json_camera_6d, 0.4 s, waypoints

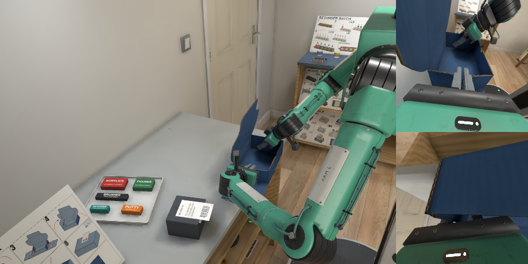R 295 54 1411, -41 41 81, -53 62 -58, 35. L 212 143 1225, 50 -17 85, 86 23 -46, 5. Base. Camera 1649, -7 -85 -52
{"right": {"position": [0.295, 0.054, 1.411], "rotation": [0.746, 0.665, 0.040, -0.525, 0.624, -0.579], "gripper": 0.035}, "left": {"position": [0.212, 0.143, 1.225], "rotation": [0.117, -0.957, -0.266, 0.857, 0.232, -0.460], "gripper": 0.005}, "base": [0.000, 0.000, 0.000]}

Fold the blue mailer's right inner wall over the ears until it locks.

{"right": {"position": [0.297, 0.050, 1.412], "rotation": [0.731, 0.683, 0.018, -0.515, 0.568, -0.641], "gripper": 0.019}, "left": {"position": [0.214, 0.152, 1.229], "rotation": [0.120, -0.961, -0.248, 0.856, 0.226, -0.465], "gripper": 0.008}, "base": [0.000, 0.000, 0.000]}
